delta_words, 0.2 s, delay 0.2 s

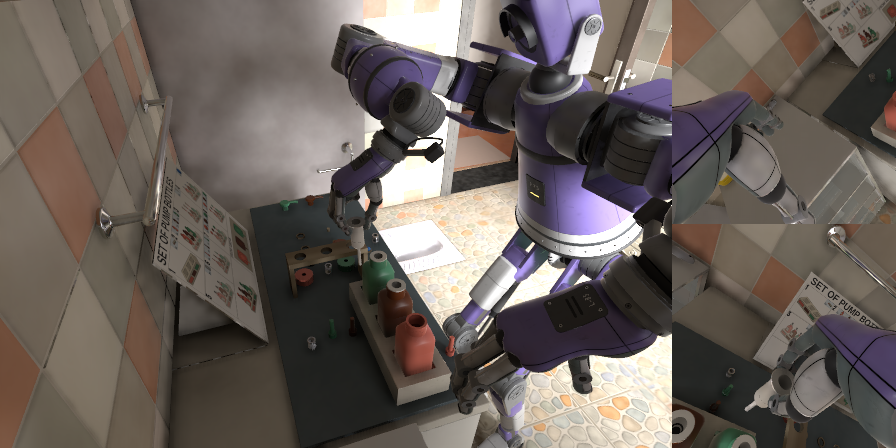R 14 419 593, -3 100 0, -98 -3 -22, 16, tips 15 28 124, 24 61 125, 6 58 126, -10 43 56. L 169 373 242, 0 100 0, 100 0 -7, 96, tips 15 12 123, 21 -106 124, 4 -106 125, -13 -107 122. Base. Camera 1497, -3 57 82, 100 5 0

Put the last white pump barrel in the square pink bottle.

R right 61 up 20 near 93 ccw 10 close 15t501510497i499495499m499495498r500500500 L right 0 tipaway 0 B500500500
